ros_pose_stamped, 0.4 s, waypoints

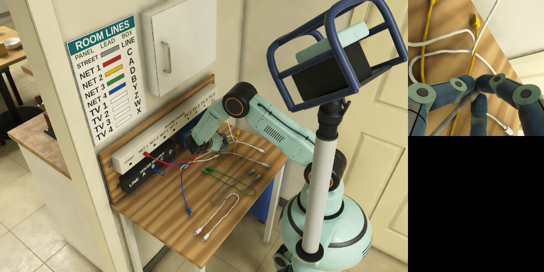R 503 -157 96, -3 -85 -52, -90 -20 39, 8, tips 0 -10 147, 8 5 147, -12 11 147. Base. Camera -186 913 1200, 46 -61 -64, -80 -60 -1
pose: {position: {x: 0.5028, y: -0.1573, z: 0.0962}, orientation: {x: 0.735, y: -0.469, z: 0.249, w: 0.421}}
gripper: {position: 0.0081}
thumb: {thumb_x: 0.0000, thumb_y: -0.0101, thumb_z: 0.1467}
index: {index_x: 0.0083, index_y: 0.0047, index_z: 0.1471}
middle: {middle_x: -0.0121, middle_y: 0.0110, middle_z: 0.1468}
base: {forward: 0.0000, left: 0.0000, turn_left: 0.000}

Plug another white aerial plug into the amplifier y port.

pose: {position: {x: 0.4438, y: -0.3028, z: 0.1263}, orientation: {x: 0.710, y: -0.485, z: 0.243, w: 0.449}}
gripper: {position: 0.0000}
thumb: {thumb_x: 0.0000, thumb_y: -0.0028, thumb_z: 0.1432}
index: {index_x: 0.0082, index_y: 0.0047, index_z: 0.1471}
middle: {middle_x: -0.0058, middle_y: 0.0001, middle_z: 0.1419}
base: {forward: 0.0002, left: 0.0000, turn_left: 0.000}
